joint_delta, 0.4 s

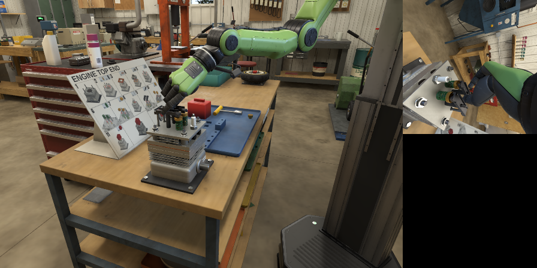R joints 31 3 64 -44 -52, 705 -218 1027, 38 -51 -77, 79 61 -1, 10, tips 15 32 125, 15 69 125, 7 45 62, -10 43 55. Torso joints 923. Base. Camera 969 365 1240, -48 -77 -42, -85 53 -1

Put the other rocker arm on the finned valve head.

R501501536463500499t500501500i501501500m500500500r500500500 B500500500
